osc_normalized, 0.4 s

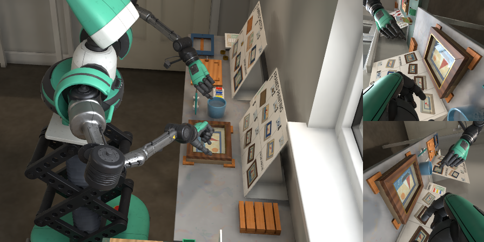R 456 -119 133, 65 5 -75, -4 100 3, 24, tips 15 20 124, 15 74 125, 6 44 74, -10 41 66, -21 39 59. L 460 216 134, 66 3 -75, -3 100 1, 24, tips 15 -20 124, 15 -74 125, 6 -43 74, -10 -41 66, -21 -39 60. Base. Camera 368 -1507 1316, -1 79 -61, 100 4 4

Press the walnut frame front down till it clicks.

done
